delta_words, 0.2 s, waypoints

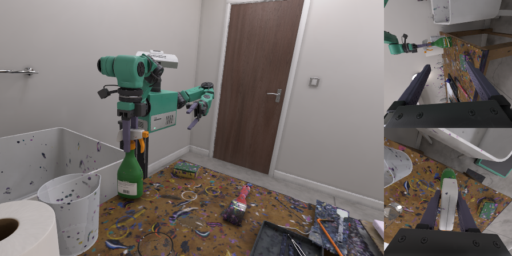R -169 240 590, 0 100 0, 21 0 98, 32. L 7 243 992, -39 31 -87, 12 95 28, 80. Camera 418, 2 27 96, 100 -8 0

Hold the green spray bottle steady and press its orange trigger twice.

R left 2 up 2 near 4 cw 10 close 13 L right 0 tipaway 1
